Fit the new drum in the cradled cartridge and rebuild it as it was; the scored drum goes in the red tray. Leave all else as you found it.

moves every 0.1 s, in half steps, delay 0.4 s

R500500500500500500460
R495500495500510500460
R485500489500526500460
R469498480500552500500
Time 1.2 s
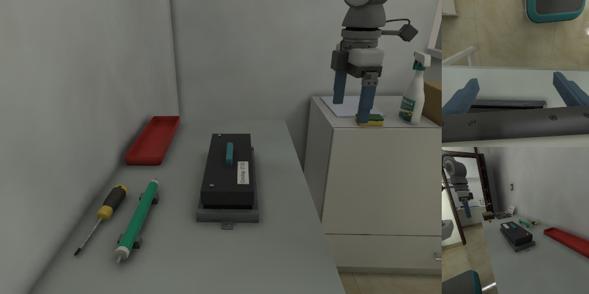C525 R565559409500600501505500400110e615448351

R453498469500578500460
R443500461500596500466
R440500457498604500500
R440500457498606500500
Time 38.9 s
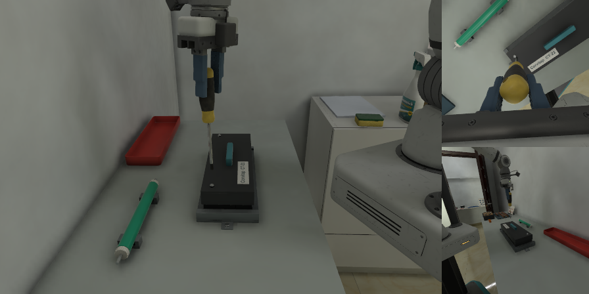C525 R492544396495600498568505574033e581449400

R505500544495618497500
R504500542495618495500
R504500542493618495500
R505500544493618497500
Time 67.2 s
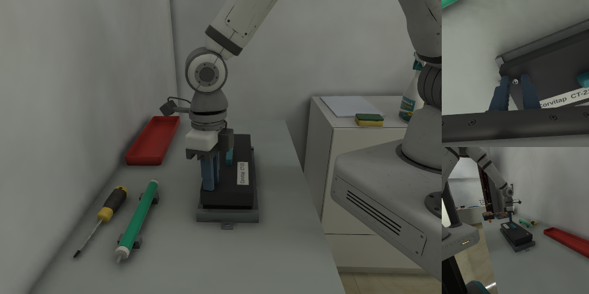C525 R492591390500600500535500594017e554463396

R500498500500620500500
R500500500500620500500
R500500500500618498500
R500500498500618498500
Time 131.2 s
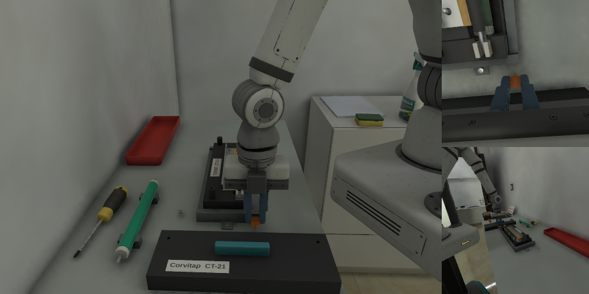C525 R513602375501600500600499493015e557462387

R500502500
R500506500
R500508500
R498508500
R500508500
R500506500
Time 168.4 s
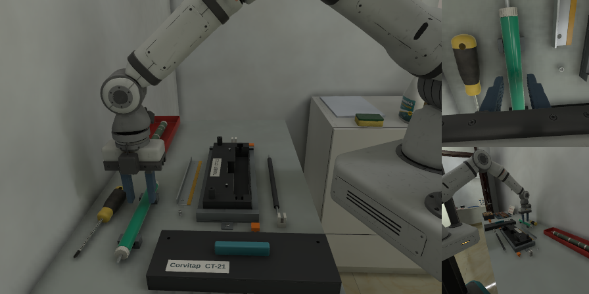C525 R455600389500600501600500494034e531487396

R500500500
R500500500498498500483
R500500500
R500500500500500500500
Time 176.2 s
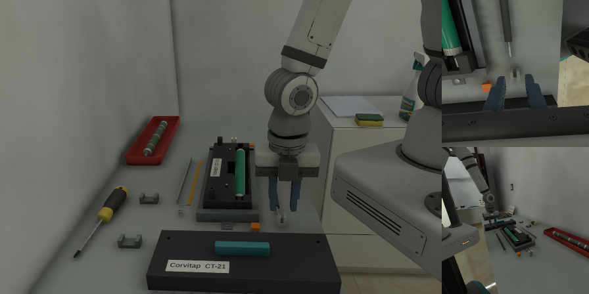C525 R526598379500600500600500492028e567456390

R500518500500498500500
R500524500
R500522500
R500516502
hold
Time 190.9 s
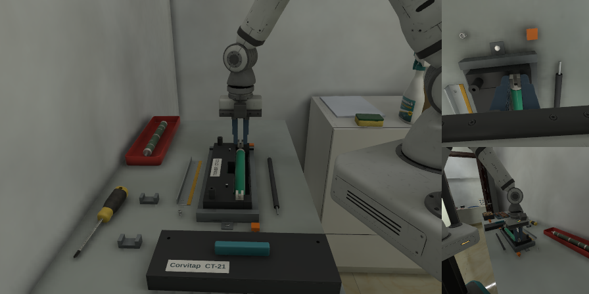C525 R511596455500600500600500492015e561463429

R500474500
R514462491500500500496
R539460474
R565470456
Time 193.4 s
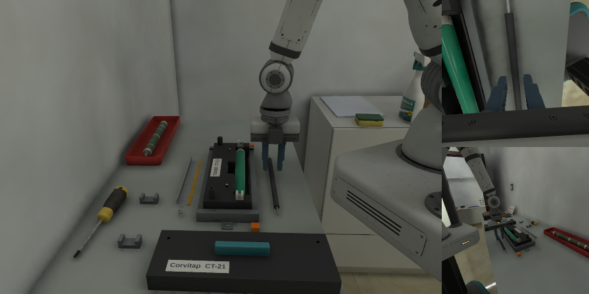C525 R529603425500600501600500493024e564458415

hold
R498500502500500500484
hold
R500500500
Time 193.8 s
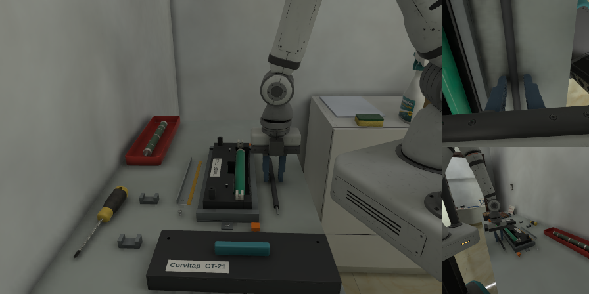C525 R529607421500600500600500493024e559461414

hold
hold
R500498500500500500496
hold
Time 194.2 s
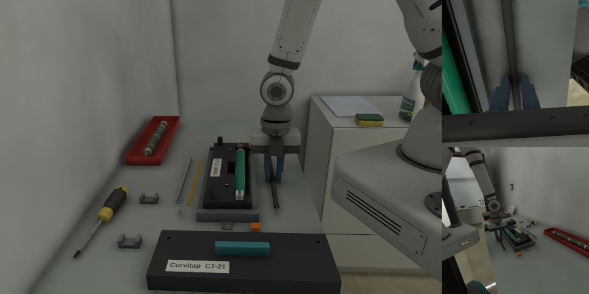C525 R529607421500600500600500493012e559461414

hold
R500500500
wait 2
R500480500
R498456500
R494424499
R482408500
R443426501
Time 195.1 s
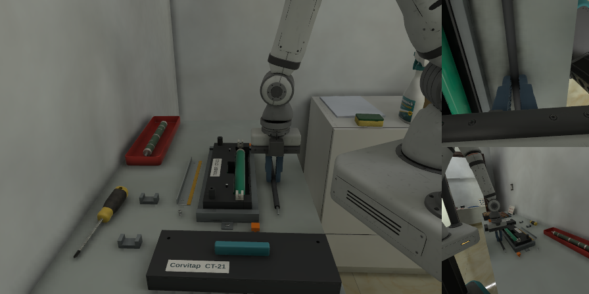C525 R529607421500600500600500493011e559461414

R409460504
R405498503
R427520503
R464524501498502502500
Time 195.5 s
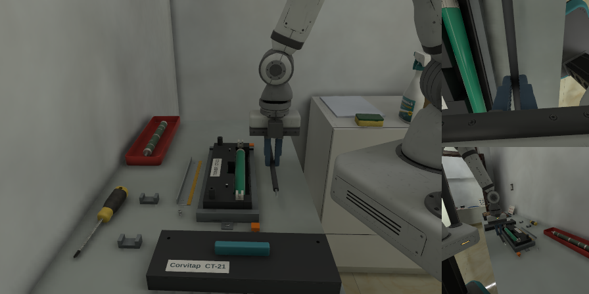C525 R527594421500600500600500493011e571453411

R486520501
R498512500
R502504500
hold
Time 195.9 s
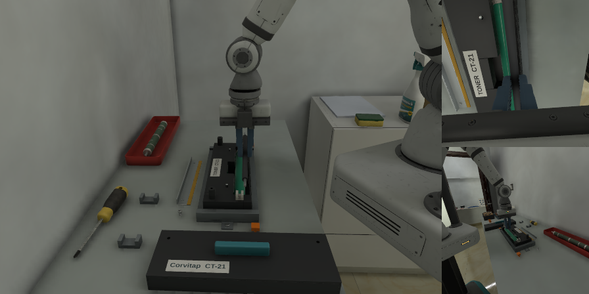C525 R510590422501600500600499493011e564457411

hold
R500502500
R500506500
R500510500
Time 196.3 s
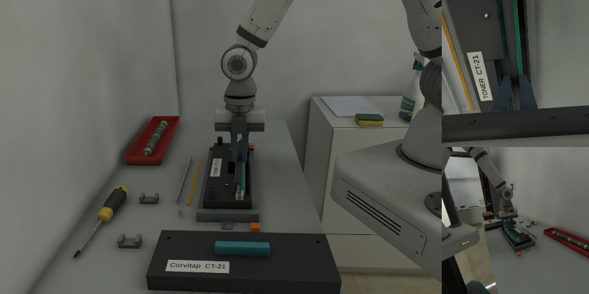C525 R508593422500600500600500492011e562459412

R502510500
R502510500
R502512502502498500500
R500514502
R500514500
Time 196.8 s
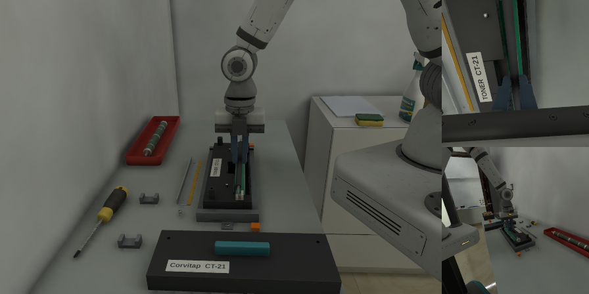C525 R508594422500600500600500492011e561459412

R500512498
R500512500
R500500500500500500500
hold
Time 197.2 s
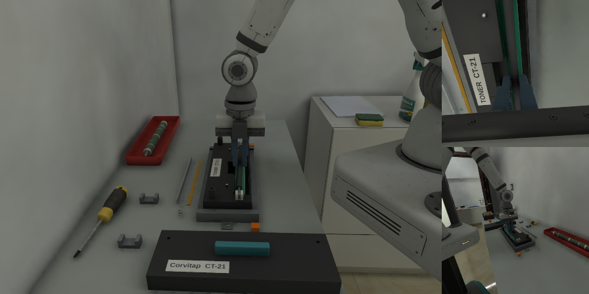C525 R508597422500600500600500493011e559460412

hold
hold
hold
hold
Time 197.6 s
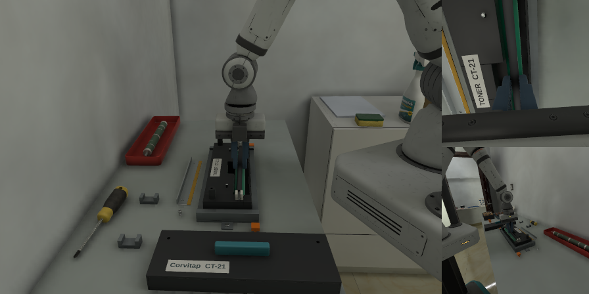C525 R508598422500600501600500493011e558461412

R500500500498500500513
hold
hold
hold
hold
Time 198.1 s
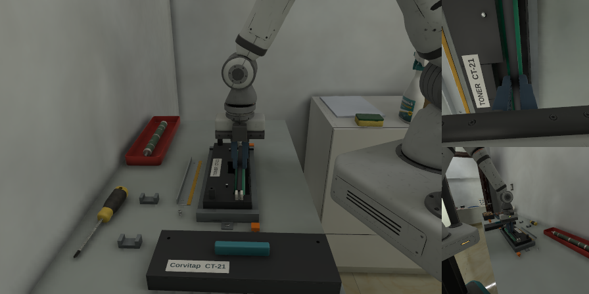C525 R508598422500600501600500493011e558461412

R500490500
R500474500500502500492
R484458509
R456450525500500500500
R427460542
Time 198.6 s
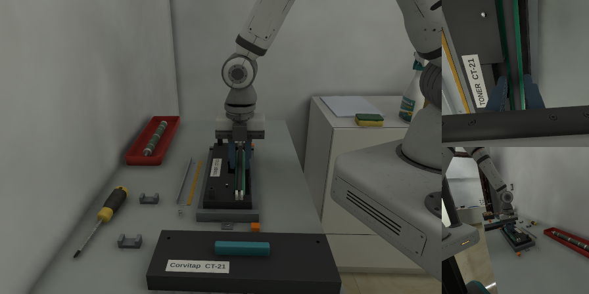C525 R508598422500600500600500493024e558461412

R407482554
R396498560
R394504562
R413520553
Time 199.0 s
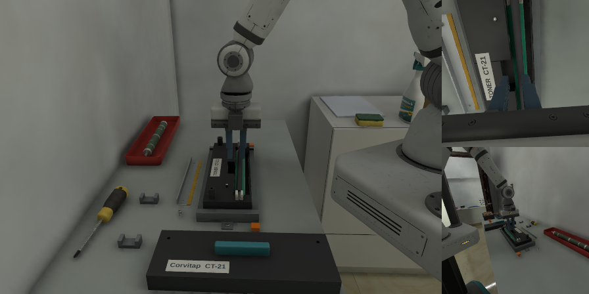C525 R504590425500600500600500492016e562459413

R436544538
R463554520
R485546507
R498528500
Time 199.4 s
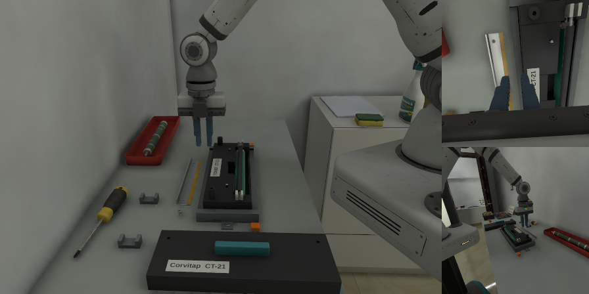C525 R484588437500600500600500492016e551467418

R502512500
hold
hold
hold
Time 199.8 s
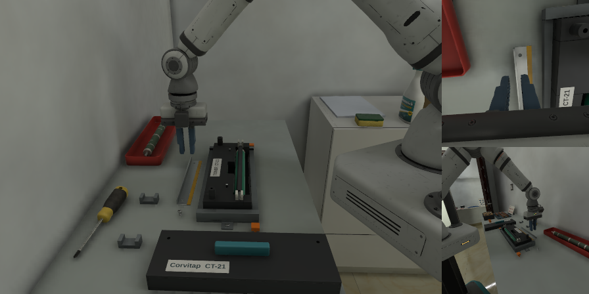C525 R475597442500600500600500492016e542477422

hold
R499502486
R500504471500498500500
R497506447
R497510433
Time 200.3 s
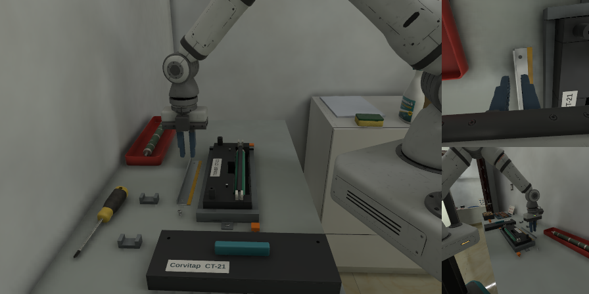C525 R475599442500600500600500492016e541477423

R497518437
R499526453
R499528476
R500524490
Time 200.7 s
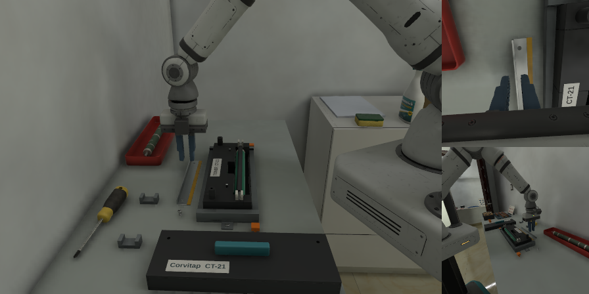C525 R475600436500600500600500493016e541477420

hold
R502504500
hold
R500500502500500500484
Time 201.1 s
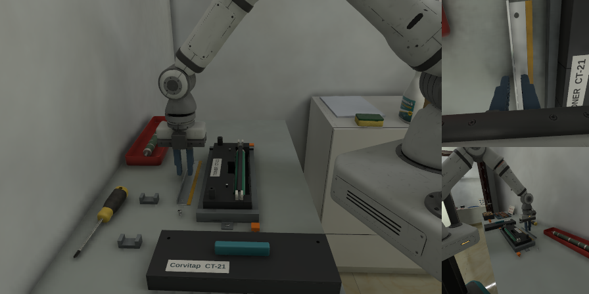C525 R474605426500600500600500493016e538479415

hold
hold
hold
hold
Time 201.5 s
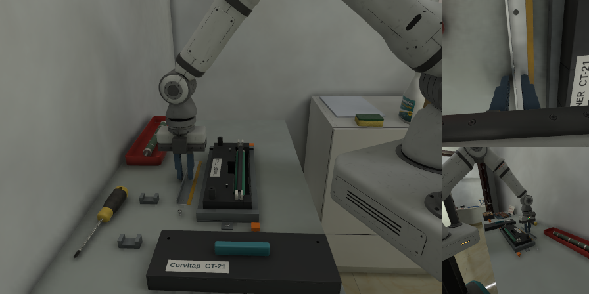C525 R474606426500600500600500493016e538480415

hold
hold
hold
R500480500
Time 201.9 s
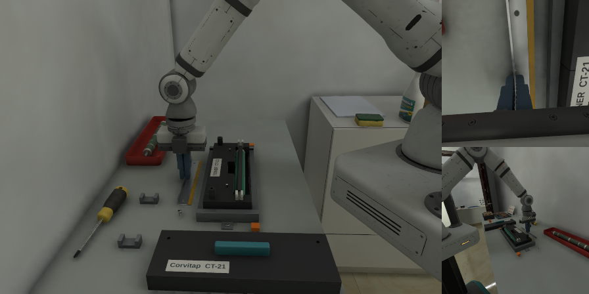C525 R474606426500600500600500493002e538480415

R502456500
R512420498
R530400496
R570420492
R608462488
R610502488500502498500
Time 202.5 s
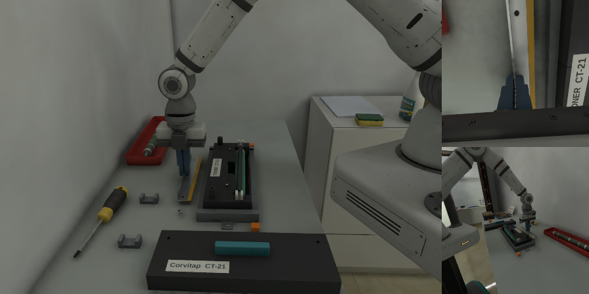C525 R474602426500600500600500493002e540477415

R583522489
R546528495
R516522499
hold
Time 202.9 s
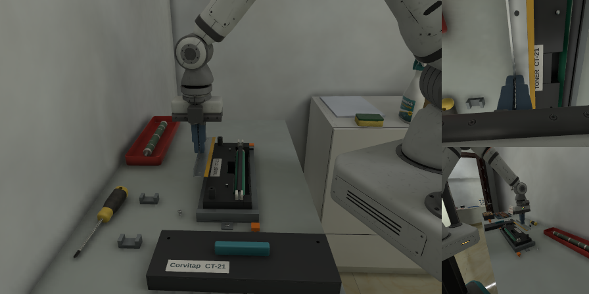C525 R488587425499600500600501493002e554464412

R500504500
hold
hold
hold
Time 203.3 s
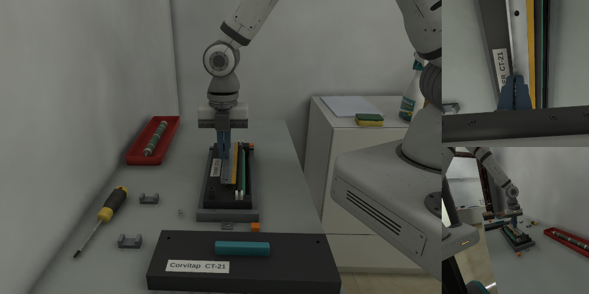C525 R499592423500600500600500493002e558461412

R500504500
R500508500
R500512500
R500512500
R500510500
R500510500
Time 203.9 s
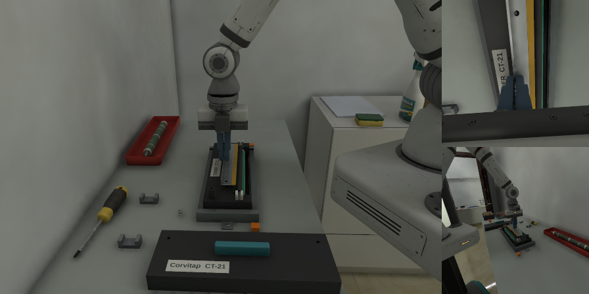C525 R499592423500600500600500493002e557462412

R500510500
R500510500
hold
R498500500
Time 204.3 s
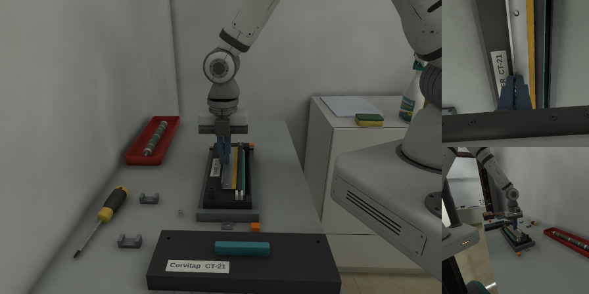C525 R499595423500600500600500493002e555463413

hold
hold
R500500500
hold
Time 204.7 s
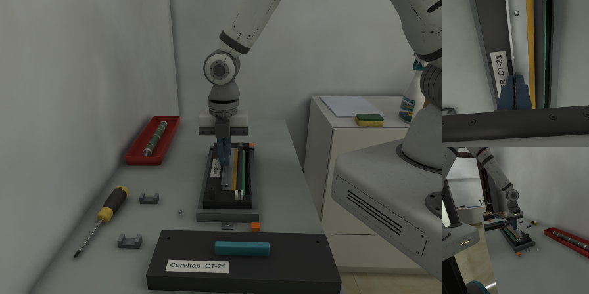C525 R499596423500600500600500493002e555463413

hold
R500500500500502500514
hold
hold
hold
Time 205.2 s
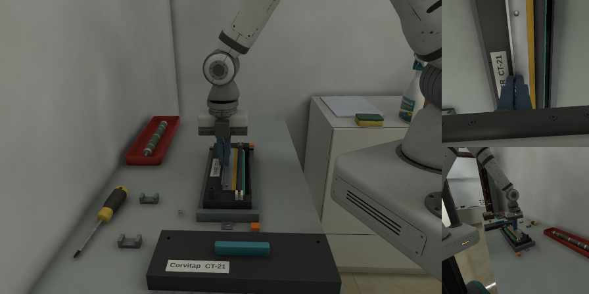C525 R499596423500600500600500493002e555463413

hold
R500488498
R500472500500500502512
R511462522
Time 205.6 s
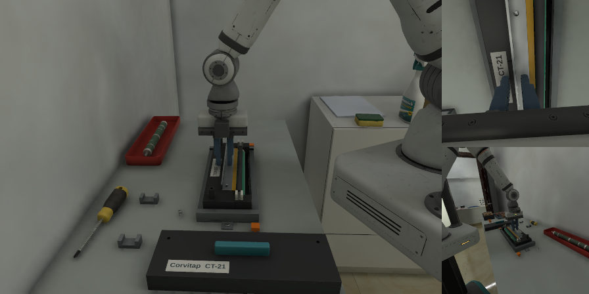C525 R499596423500600500600500492016e555463413

R526464556
R540476586
R546490603
R549498608500498500500
R549500608
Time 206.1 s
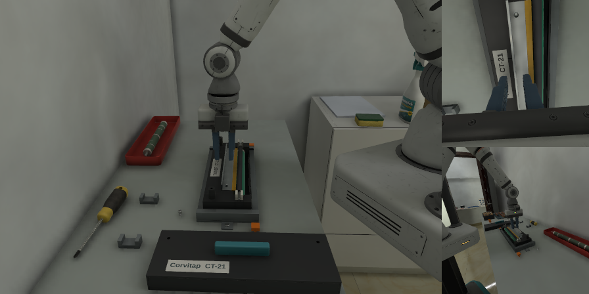C525 R499592423500600500600500492022e558461413

R549502608
R548506606
R540526586
R526548558
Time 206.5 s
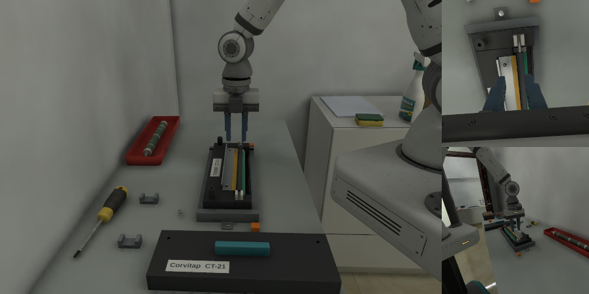C525 R509588444499600500600501492028e565458422

R512556530
R504546511
R500526502
hold
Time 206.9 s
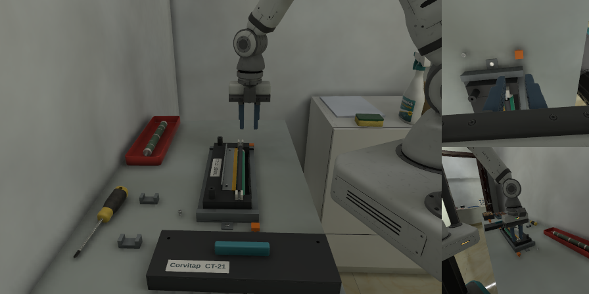C525 R518590466499600500600501493028e568460432

hold
hold
R500512500
R502524500
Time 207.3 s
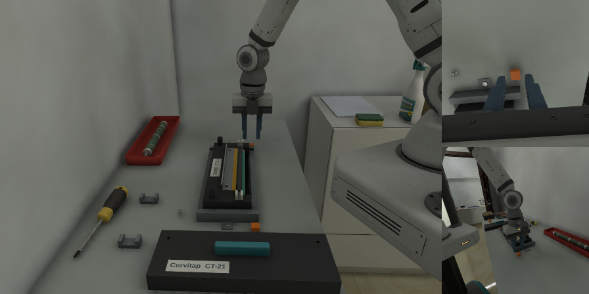C525 R520600469500600500600500493028e564464438

R502530500
R500524500
R500514498
hold
